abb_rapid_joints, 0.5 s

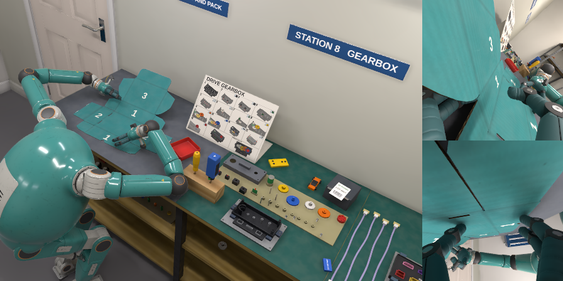R joints 103 51 -48 118 106 -64 -108, 390 82 21, -25 72 -65, -96 -27 8, 92, tips 0 -55 145, 12 54 146, -12 54 147. L joints 141 121 -120 106 1 50 -146, 519 328 60, 46 -85 -25, -57 -49 66, 47, tips 0 32 129, 12 -34 131, -12 -31 131. Torso joints 234. Base. Camera -250 -1272 1273, 51 57 -64, 79 -61 9
T_ROB_R: MoveAbsJ [102.7,50.8,-47.8,118.1,105.7,-63.9,-108.0], vmax, fine, tool0;
T_ROB_R: g_MoveTo 92.5;
T_ROB_R: Set_thumb [0.0,-55.4,145.1];
T_ROB_R: Set_index [11.5,54.3,146.5];
T_ROB_R: Set_middle [-11.5,54.0,146.9];
T_ROB_L: MoveAbsJ [141.4,121.0,-120.0,105.8,0.7,49.6,-145.6], vmax, fine, tool0;
T_ROB_L: g_MoveTo 46.5;
T_ROB_L: Set_thumb [0.0,31.5,129.3];
T_ROB_L: Set_index [11.5,-33.5,131.0];
T_ROB_L: Set_middle [-11.5,-30.7,131.1];
Set_torso [234.1];
Set_base [0.0,0.0,0.0];

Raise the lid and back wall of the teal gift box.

T_ROB_R: MoveAbsJ [102.0,50.5,-49.0,118.0,104.3,-63.9,-107.9], vmax, fine, tool0;
T_ROB_R: g_MoveTo 94.9;
T_ROB_R: Set_thumb [0.0,-59.4,146.1];
T_ROB_R: Set_index [11.5,50.3,147.7];
T_ROB_R: Set_middle [-11.5,54.4,146.9];
T_ROB_L: MoveAbsJ [141.8,122.9,-119.6,106.3,3.7,64.1,-150.8], vmax, fine, tool0;
T_ROB_L: g_MoveTo 42.8;
T_ROB_L: Set_thumb [0.0,31.5,128.9];
T_ROB_L: Set_index [11.5,-26.5,129.0];
T_ROB_L: Set_middle [-11.5,-30.4,130.5];
Set_base [0.1,0.1,0.0];
